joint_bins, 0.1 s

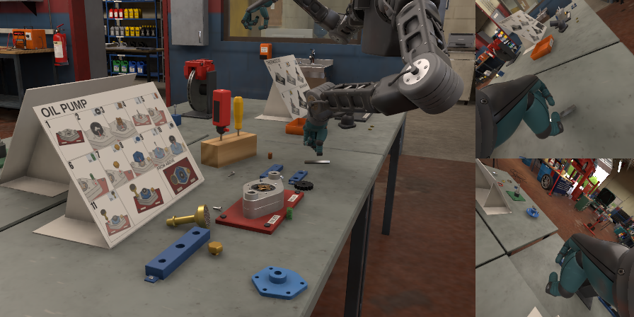R joints -1 72 28 126 72 -89 25, 441 -417 388, 1 -1 -100, 100 2 1, 13, tips 17 27 107, 17 67 108, 6 43 74, -10 41 66. L joints -1 60 -50 133 52 -48 -31, 230 121 27, 0 0 -100, -9 100 0, 7, tips 18 -30 105, 18 -62 106, 6 -43 74, -10 -40 65. Torso joints 429. Base. Camera 397 1468 417, 6 -96 -29, -100 -6 1

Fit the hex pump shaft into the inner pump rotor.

128 128 128 128 128 128 128 33 128 128 128 128 128 128 128 128 128 128 128 128 128 127 127 126 128 129 127 28 128 128 128 128 128 128 128 128 128 128 128 128 128 128 128 128
